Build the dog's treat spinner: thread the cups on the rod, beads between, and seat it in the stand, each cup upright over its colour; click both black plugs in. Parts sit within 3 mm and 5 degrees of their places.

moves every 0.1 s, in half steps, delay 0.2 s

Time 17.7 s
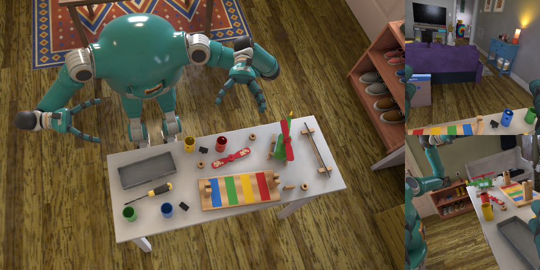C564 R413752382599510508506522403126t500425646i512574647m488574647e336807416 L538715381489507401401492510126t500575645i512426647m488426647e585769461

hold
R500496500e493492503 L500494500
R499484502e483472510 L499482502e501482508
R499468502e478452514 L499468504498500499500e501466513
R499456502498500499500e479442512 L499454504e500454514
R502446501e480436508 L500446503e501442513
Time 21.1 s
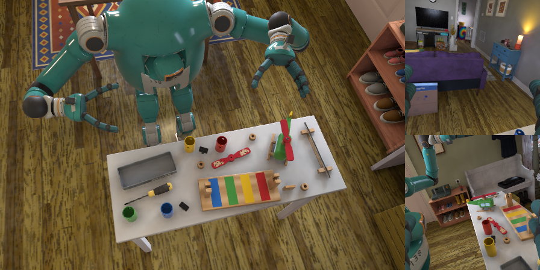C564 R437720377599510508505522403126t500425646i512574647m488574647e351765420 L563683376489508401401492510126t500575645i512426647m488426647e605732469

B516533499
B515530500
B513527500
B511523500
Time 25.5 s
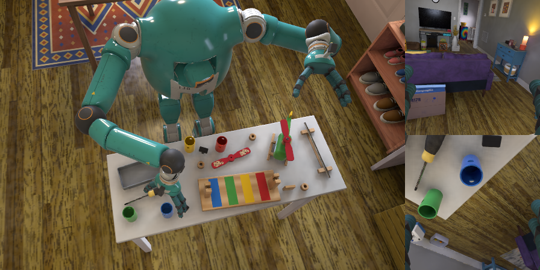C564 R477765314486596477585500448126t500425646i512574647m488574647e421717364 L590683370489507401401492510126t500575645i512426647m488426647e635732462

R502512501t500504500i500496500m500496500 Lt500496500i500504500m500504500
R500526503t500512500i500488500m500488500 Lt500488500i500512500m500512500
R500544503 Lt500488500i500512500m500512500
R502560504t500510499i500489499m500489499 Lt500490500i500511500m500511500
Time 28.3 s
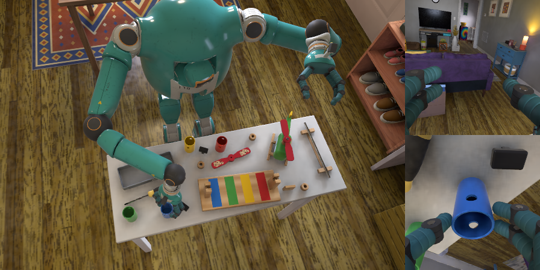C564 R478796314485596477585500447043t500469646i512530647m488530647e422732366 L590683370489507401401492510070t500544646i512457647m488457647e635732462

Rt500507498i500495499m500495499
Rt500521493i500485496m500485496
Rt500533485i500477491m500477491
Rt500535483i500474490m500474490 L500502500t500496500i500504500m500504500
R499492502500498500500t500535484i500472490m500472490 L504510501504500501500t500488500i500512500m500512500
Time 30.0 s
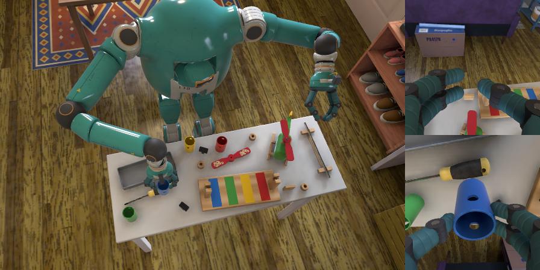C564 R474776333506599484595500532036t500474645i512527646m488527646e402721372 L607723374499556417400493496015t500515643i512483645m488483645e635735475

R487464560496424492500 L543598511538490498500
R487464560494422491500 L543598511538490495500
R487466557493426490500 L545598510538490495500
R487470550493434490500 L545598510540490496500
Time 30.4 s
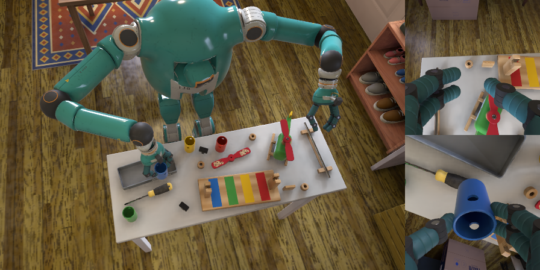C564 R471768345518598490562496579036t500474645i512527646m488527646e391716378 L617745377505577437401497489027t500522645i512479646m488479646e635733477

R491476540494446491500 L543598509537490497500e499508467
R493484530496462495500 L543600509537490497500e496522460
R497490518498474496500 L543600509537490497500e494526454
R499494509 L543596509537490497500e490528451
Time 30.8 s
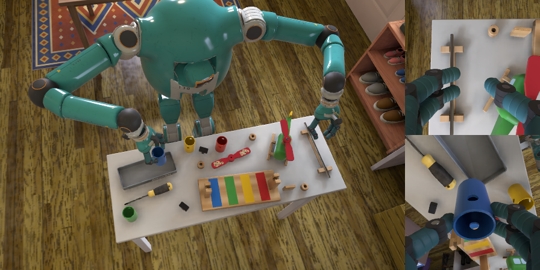C564 R469761357529596497517499599036t500474645i512527646m488527646e383712386 L627767380511592462402504482027t500522645i512478646m488478646e636732473

L540590509535492496500e486532451
R500500500500500500500 L534578507530494497500
L527564504522494496500
L519546504517496497500
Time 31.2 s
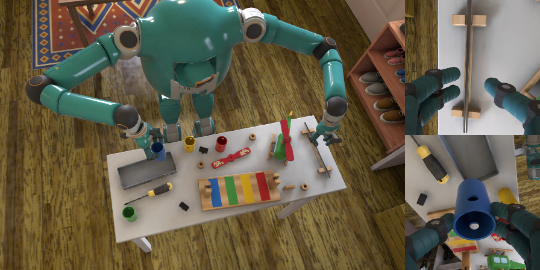C564 R469760359531595499505500600036t500474645i512527646m488527646e381711387 L636789382515598490403512477027t500522645i512478646m488478646e633738462

L512528504511498498500
L506512502506498499500
hold
L500500500
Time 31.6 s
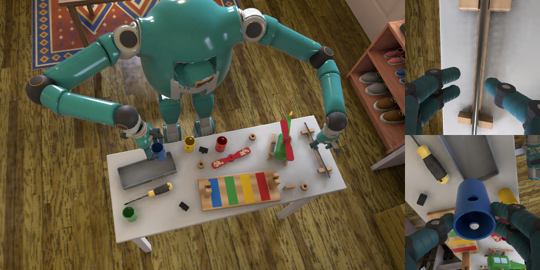C564 R469760359531595499505500600036t500474645i512527646m488527646e381712387 L641799383516599504404517477027t500522645i512478646m488478646e631742456

Rt500533485i500472489m500472489
L497502500
L494508501
L490518503t500498500i500503500m500503500
L492532504498502499500t500496499i500502499m500502499
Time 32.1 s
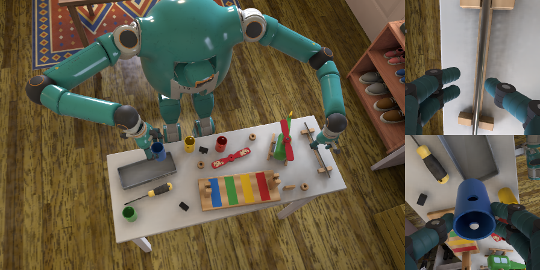C564 R469760359531595499505500600036t500474645i512527646m488527646e381712387 L641800384517598504404517476027t500522645i512478646m488478646e631742456

L495538504t500497500i500503500m500503500
L498534503t500495500i500504500m500504500
L502524501
L500512500t500496500i500504500m500504500
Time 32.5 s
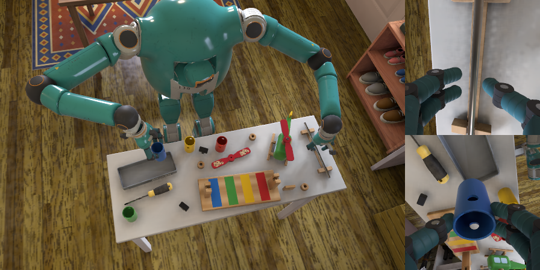C564 R469760359531595499505500600036t500474645i512527646m488527646e381712387 L639806384517598504404518477023t500520645i512480646m488480646e630745457

L500504500t500495500i500504500m500504500
Li500504500m500504500
Lt500496500i500504500m500504500
Lt500495500i500504500m500504500
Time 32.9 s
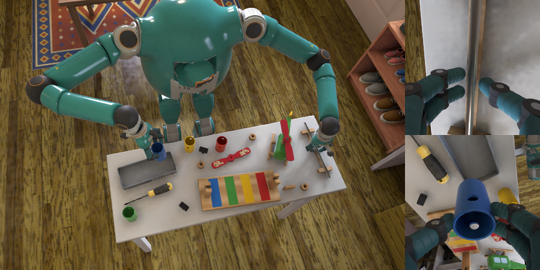C564 R469760359531595499505500600036t500474645i512527646m488527646e381712387 L639809384517598503404518477014t500515645i512485646m488485646e630746457

Li500504500m500504500
Lt500499500i500501500m500501500
Lt500496497i500504498m500504498
L500500500t500491495i500507497m500507497
L500492500t500488494i500509496m500509496
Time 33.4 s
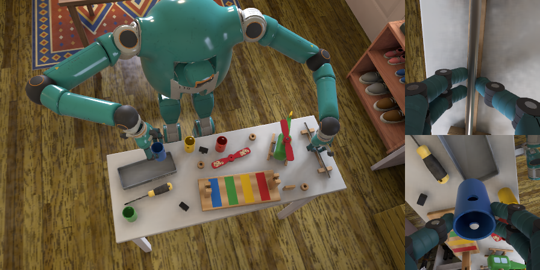C564 R469760359531595499505500600036t500474645i512527646m488527646e381712387 L639809384517598503404518477007t500511646i512488647m488488647e630746457

L496482499500502500500t500489495i500508497m500508497
L485466497500508500500
L473452496497514500500
L457438491497524500500
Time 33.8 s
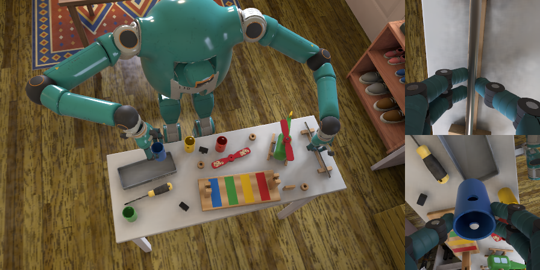C564 R469760359531595499505500600036t500474645i512527646m488527646e381712387 L639808384517598503404518477005t500510645i512489646m488489646e630745457

L442430488496532502500e506482499
L430424484494538501500
L423426484494542501500
L421428483494544501500
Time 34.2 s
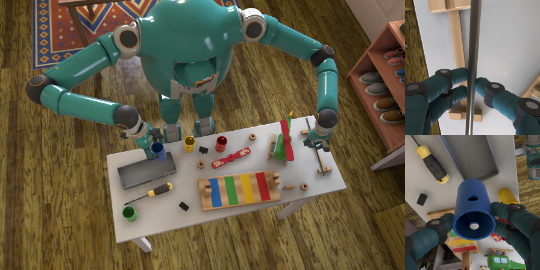C564 R469760359531595499505500600036t500474645i512527646m488527646e381712387 L630795383517598498402517494005t500510645i512489646m488489646e632741457

L417432482494544501500e501472474
L411444480494544501500e499470467
L406456480494544498500
L399466477492544497500e489488450
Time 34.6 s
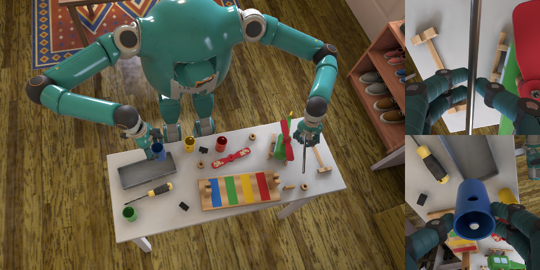C564 R469760359531595499505500600036t500474645i512527646m488527646e381712387 L613779379515598488405518525005t500510645i512489646m488489646e632735454

L394476476493542495500e485488442
L394480476492542494500e478494438
R498498499 L393478478492544494500e474486437
L393482478492542494500e467490432
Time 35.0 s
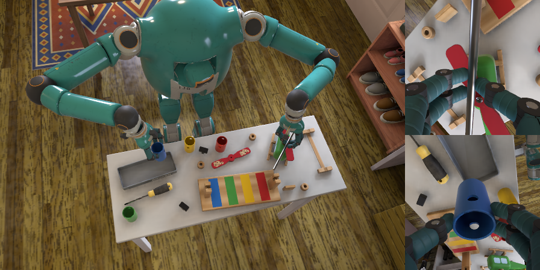C564 R469760359531595499505499600036t500474645i512527646m488527646e381712387 L591771374512597478418522553005t500510645i512489646m488489646e630732443

R500500500 L393480475490542493500e459494427
L391484477491542491500e456482424
L393480478491542489500e450478425
L393478478489542487500
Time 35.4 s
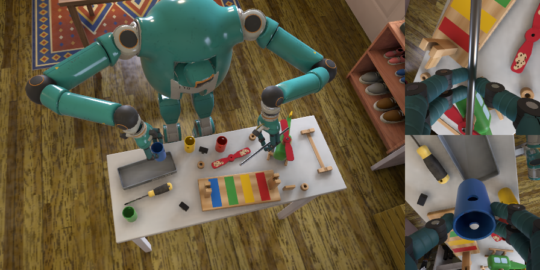C564 R469760359531595499505500600036t500474645i512527646m488527646e381712387 L567767369509594468441530575005t500510645i512489646m488489646e623730428

L391480477489540487500e435478429
L393482478489540487500e433462432
L396480477489540487500
L408484481491536489500
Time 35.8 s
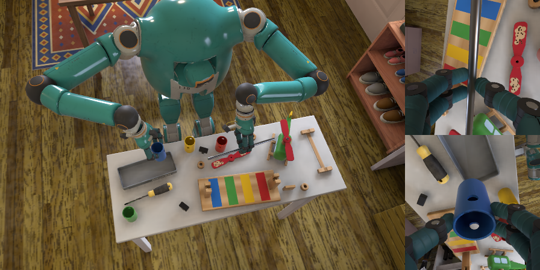C564 R469760359531595499505500600036t500474645i512527646m488527646e381712387 L544763364506591459470541586005t500510645i512489646m488489646e610725411

L424484483493528490500
L447490489495520494500
L466494493495514497500
L483498496
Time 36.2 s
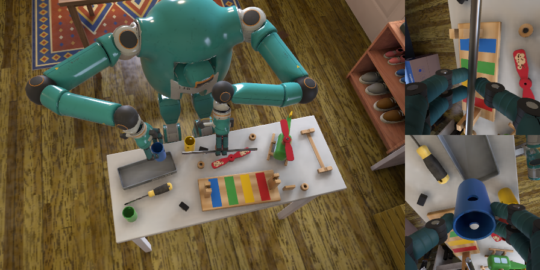C564 R469760359531595499505500600036t500474645i512527646m488527646e381712387 L523759360502587452497548587005t500510645i512489646m488489646e595720400

L496500499500502500500
hold
L500498500
hold
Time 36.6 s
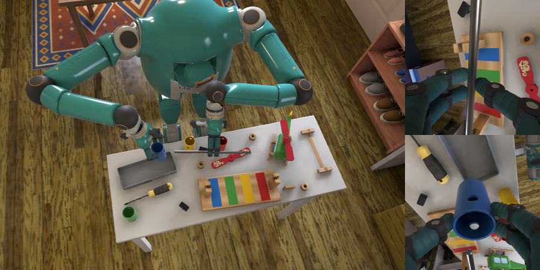C564 R469760359531595499505500600036t500474645i512527646m488527646e381712387 L519758359501586450504550586005t500510645i512489646m488489646e592719398

L493502503
L487504505498502499500
Rt500532486i500471489 L477506505500502497500
L468508507500502497500
